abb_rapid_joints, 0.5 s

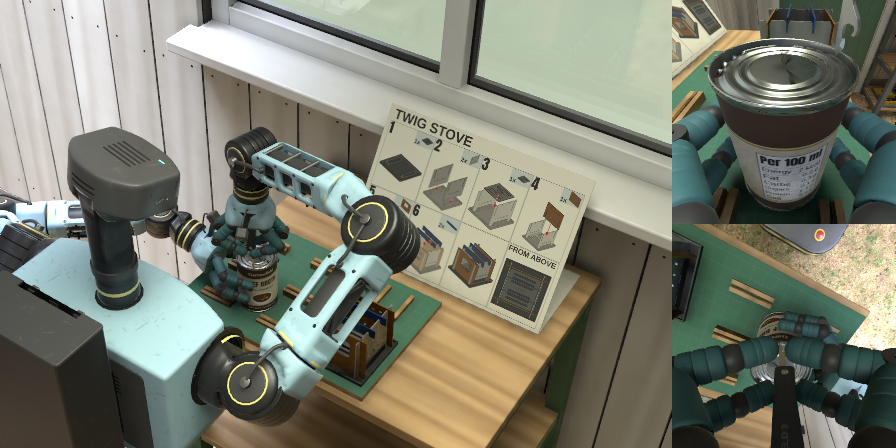R joints 125 16 -103 102 -55 80 141, 367 15 171, -4 4 -100, -46 89 5, 3, tips 19 -11 105, 19 8 104, -19 15 107, -19 -13 106. L joints 37 59 -57 115 -49 39 -166, 414 37 66, 7 -96 -26, -100 -7 0, 64, tips 19 39 131, 19 -41 131, -19 -42 131, -19 42 131. Torso joints 581. Base. Camera -690 -845 1415, 64 41 -65, 56 -83 2
T_ROB_R: MoveAbsJ [125.3,16.4,-103.4,101.9,-54.5,79.9,141.5], vmax, fine, tool0;
T_ROB_R: g_MoveTo 2.9;
T_ROB_R: Set_thumb [18.6,-10.7,105.4];
T_ROB_R: Set_index [18.6,8.5,104.1];
T_ROB_R: Set_middle [-18.6,14.6,106.9];
T_ROB_R: Set_ring [-18.6,-12.8,106.4];
T_ROB_L: MoveAbsJ [37.0,59.4,-56.6,114.9,-48.6,38.7,-165.5], vmax, fine, tool0;
T_ROB_L: g_MoveTo 64.0;
T_ROB_L: Set_thumb [18.6,39.4,130.8];
T_ROB_L: Set_index [18.6,-40.8,131.4];
T_ROB_L: Set_middle [-18.6,-42.2,131.4];
T_ROB_L: Set_ring [-18.6,41.5,131.1];
Set_torso [580.5];
Set_base [0.0,0.0,0.0];

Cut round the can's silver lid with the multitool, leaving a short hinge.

T_ROB_R: MoveAbsJ [124.0,11.0,-103.1,91.1,-52.7,85.4,137.1], vmax, fine, tool0;
T_ROB_R: g_MoveTo 2.5;
T_ROB_R: Set_thumb [18.6,-10.1,104.6];
T_ROB_R: Set_index [18.6,8.0,103.7];
T_ROB_R: Set_middle [-18.6,7.2,102.8];
T_ROB_R: Set_ring [-18.6,-5.9,102.8];
T_ROB_L: MoveAbsJ [36.9,59.4,-56.5,114.9,-48.5,38.9,-165.7], vmax, fine, tool0;
T_ROB_L: g_MoveTo 49.2;
T_ROB_L: Set_thumb [18.5,30.3,130.3];
T_ROB_L: Set_index [18.6,-24.2,130.1];
T_ROB_L: Set_middle [-18.6,-24.9,130.2];
T_ROB_L: Set_ring [-18.6,25.4,130.0];
